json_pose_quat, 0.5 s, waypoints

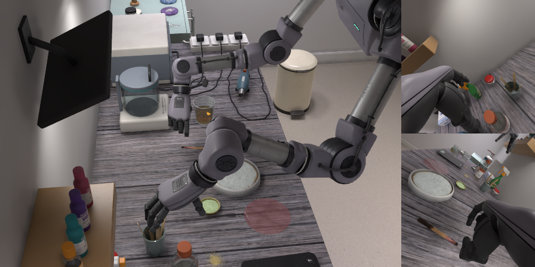R 535 -143 79, 0 0 -100, 18 98 0, 13, tips 16 27 109, 23 66 109, 5 44 75, -11 40 66, -27 37 60. L 592 425 305, 0 0 -100, -100 0 0, 96, tips 15 12 123, 26 -105 124, 5 -106 125, -16 -106 122, -40 -102 103. Base. Camera 605 1150 1154, -7 -76 -64, -99 10 -1
{"right": {"position": [0.535, -0.143, 0.079], "rotation": [0.001, -0.092, -0.996, -0.001], "gripper": 0.013, "thumb": [0.016, 0.027, 0.109], "index": [0.023, 0.066, 0.109], "middle": [0.005, 0.044, 0.075], "ring": [-0.011, 0.040, 0.066], "little": [-0.027, 0.037, 0.060]}, "left": {"position": [0.592, 0.425, 0.305], "rotation": [0.000, -0.707, 0.707, 0.000], "gripper": 0.096, "thumb": [0.015, 0.012, 0.123], "index": [0.026, -0.105, 0.124], "middle": [0.005, -0.106, 0.125], "ring": [-0.016, -0.106, 0.122], "little": [-0.040, -0.102, 0.103]}, "base": [0.000, 0.000, 0.000]}

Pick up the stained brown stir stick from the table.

{"right": {"position": [0.506, -0.137, 0.036], "gripper": 0.014, "thumb": [0.015, 0.026, 0.109], "index": [0.023, 0.066, 0.110], "middle": [0.005, 0.044, 0.074]}}
